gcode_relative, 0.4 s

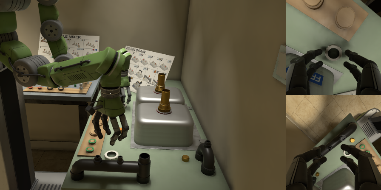R 427 -340 186, 0 0 -100, -75 66 0, 38, tips 18 -27 146, 18 27 146, -18 27 147, -18 -27 146. L 432 272 51, 0 0 -100, -49 87 0, 58, tips 18 37 147, 18 -37 146, -18 -37 147, -18 37 146. Base. Camera 499 -1053 637, 4 92 -38, 100 -2 5

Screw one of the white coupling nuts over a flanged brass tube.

T2 G91 G1 X-0.5 Y0.1 Z-28.0 A0.1 B-0.3 C0.0 S51.1
T2 M100 (thumb) 0.0 -5.7 0.0
T2 M100 (index) 0.0 5.8 0.0
T2 M100 (middle) 0.0 5.8 0.0
T2 M100 (ring) 0.0 -5.8 0.0
